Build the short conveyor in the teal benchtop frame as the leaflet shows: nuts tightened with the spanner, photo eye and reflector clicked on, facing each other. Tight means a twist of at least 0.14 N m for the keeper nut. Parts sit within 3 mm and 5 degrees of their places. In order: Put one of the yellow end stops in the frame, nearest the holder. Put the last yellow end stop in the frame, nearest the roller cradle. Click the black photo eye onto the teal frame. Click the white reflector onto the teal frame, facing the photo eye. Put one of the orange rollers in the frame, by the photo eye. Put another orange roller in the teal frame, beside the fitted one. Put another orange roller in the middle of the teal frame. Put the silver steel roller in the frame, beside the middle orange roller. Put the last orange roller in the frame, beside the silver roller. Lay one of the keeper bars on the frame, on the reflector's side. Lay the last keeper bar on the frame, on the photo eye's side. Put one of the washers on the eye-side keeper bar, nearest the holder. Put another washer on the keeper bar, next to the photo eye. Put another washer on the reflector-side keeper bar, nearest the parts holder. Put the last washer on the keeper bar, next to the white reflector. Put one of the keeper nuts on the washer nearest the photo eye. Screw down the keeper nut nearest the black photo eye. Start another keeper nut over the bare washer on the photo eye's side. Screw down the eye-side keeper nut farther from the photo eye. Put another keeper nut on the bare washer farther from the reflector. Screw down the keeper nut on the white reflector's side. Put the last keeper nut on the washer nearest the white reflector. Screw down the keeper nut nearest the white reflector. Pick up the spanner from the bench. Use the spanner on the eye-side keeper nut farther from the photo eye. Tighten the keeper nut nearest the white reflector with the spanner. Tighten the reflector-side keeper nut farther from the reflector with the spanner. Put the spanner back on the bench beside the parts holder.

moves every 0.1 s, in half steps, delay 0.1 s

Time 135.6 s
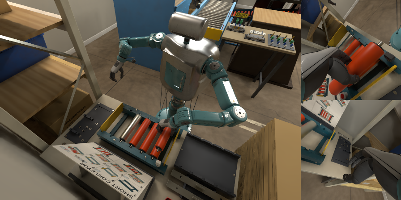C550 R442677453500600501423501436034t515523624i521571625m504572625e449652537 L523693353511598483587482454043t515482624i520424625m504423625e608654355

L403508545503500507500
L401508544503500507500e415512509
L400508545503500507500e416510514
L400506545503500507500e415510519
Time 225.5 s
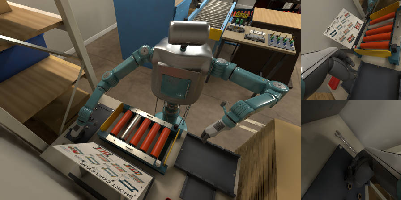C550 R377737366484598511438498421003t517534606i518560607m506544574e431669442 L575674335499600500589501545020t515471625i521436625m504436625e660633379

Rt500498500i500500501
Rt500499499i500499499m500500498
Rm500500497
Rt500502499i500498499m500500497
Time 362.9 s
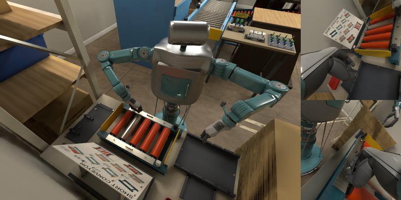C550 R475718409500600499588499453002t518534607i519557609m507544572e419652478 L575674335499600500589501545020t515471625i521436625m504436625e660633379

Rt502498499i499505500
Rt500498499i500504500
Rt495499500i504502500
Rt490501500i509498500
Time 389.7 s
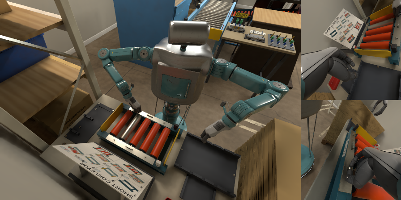C550 R475718409501600499570499429002t515534607i519557608m507545562e419649482 L575674335499600500589501545020t515471625i521436625m504436625e660633379

R500502500500508500500
R500502500500508500500
R500500500500506500500
R501502502502506499500
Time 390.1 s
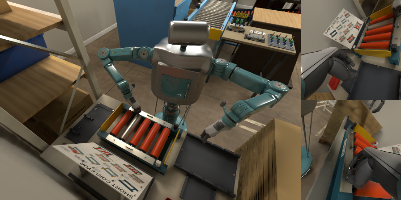C550 R475718409501600499566499425002t515534607i519557608m507545562e419649483 L575674335499600500589501545020t515471625i521436625m504436625e660633379

hold
hold
Rt507521486i504482487
Rt503510495i501491495
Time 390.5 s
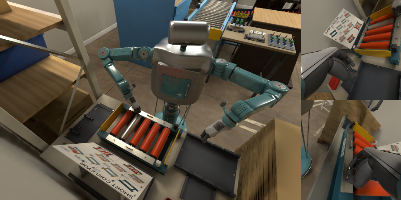C550 R475718409501600499563499423002t515534607i519557608m507545562e419648483 L575674335499600500589501545020t515471625i521436625m504436625e660633379

Rt500499500i501500500
Ri501501500
Rt500498500i500502500
R500500500t500497500i499502500
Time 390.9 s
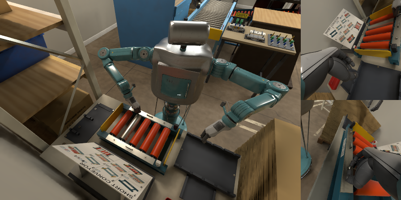C550 R475718409501600499564499423003t515533607i519558608m507545562e419649483 L575674335499600500589501545020t515471625i521436625m504436625e660633379

Rt500496500i499504500
Rt501490500i499512499m500499505
Rt501492500i499510499m500498507
Rt501496499m500499508
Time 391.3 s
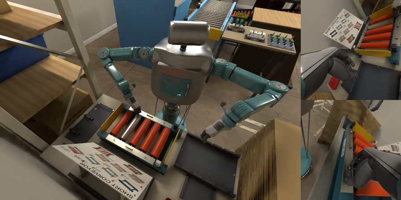C550 R475718409501600500564499423011t515528607i518563608m507545563e419649483 L575674335499600500589501545020t515471625i521436625m504436625e660633379

Rm499500506
Rt501501500m499500505
hold
Rm500500502
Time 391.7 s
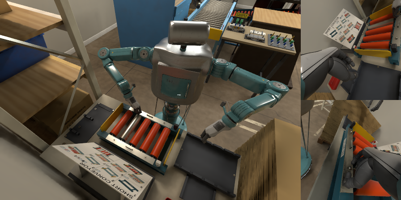C550 R475718409501600499564499423018t516524606i517570607m506544572e419649483 L575674335499600500589501545020t515471625i521436625m504436625e660633379

hold
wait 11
R500500500500486500500
R500500500500474503500
R502502499498468501500
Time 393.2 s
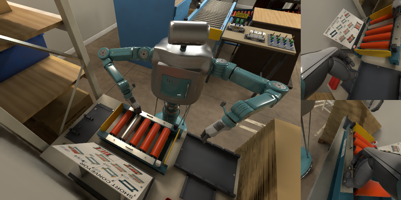C550 R475718409501600500566499425018t517524607i517570607m506544574e419649483 L575674335499600500589501545020t515471625i521436625m504436625e660633379

R502500499500466500500
R500500500500466500500
R500500500500466500500
R502500499500466500500
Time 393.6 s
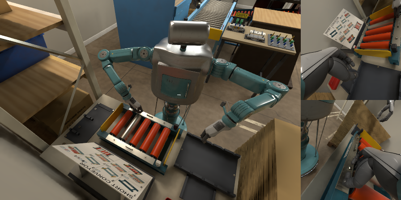C550 R475718409501600499582499443018t517524607i517570607m506544574e419651480 L575674335499600500589501545020t515471625i521436625m504436625e660633379

R502500499500466500500
R500500500500466500500
R500500500500466500500
R503500500500466500500
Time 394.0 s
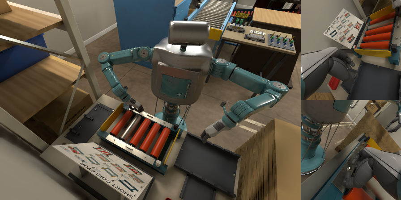C550 R476718409501600499594499466018t517524607i517570607m506544574e420655476 L575674335499600500589501545020t515471625i521436625m504436625e660633379

R503500500500470500500
R500500500501482502500
hold
R500500500500498500500
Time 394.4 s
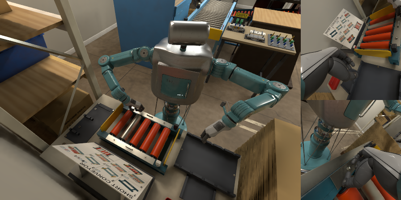C550 R476718409501600499599499485018t517524607i517570607m506544574e421658472 L575674335499600500589501545020t515471625i521436625m504436625e660633379

hold
hold
Rt501503500i500497500
Rt501505499i500495500
hold
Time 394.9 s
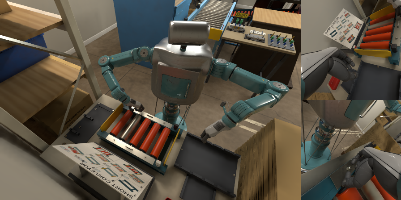C550 R476718409501600499599499486017t517524607i517569607m506544574e421658472 L575674335499600500589501545020t515471625i521436625m504436625e660633379

Rt500503500i500495500
Ri501495500
Rt500501500i501495500
Rt500502500i500495500
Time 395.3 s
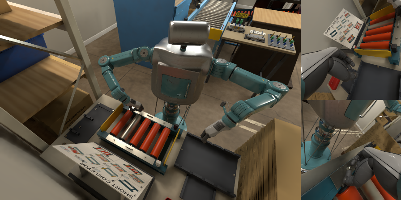C550 R476718409501600499599499486009t517529606i518563608m506544574e421658472 L575674335499600500589501545020t515471625i521436625m504436625e660633379

Rt500503500i500495500
Rt500504500i500495500
Rt500504500i501495500
Rt500504500i500500499
